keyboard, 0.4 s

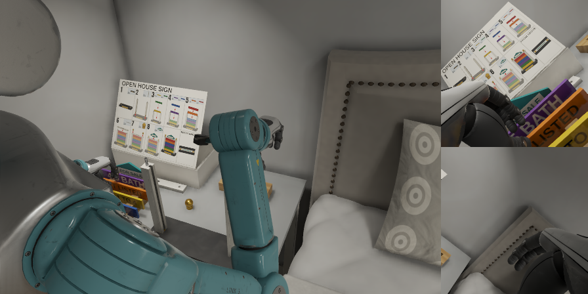R 81 432 611, 17 95 27, 49 -32 81, 49, tips 15 15 124, 24 78 125, 7 78 126. L -437 746 946, 14 95 29, -41 32 -85, 17, tips 15 -30 125, 24 -62 125, 6 -62 126. Base. Camera 1613, -3 55 83, 100 6 0

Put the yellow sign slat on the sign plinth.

L> a4 f40 w1 x17 thumb 1 -7 -2 index 0 4 -1 middle 0 4 -2
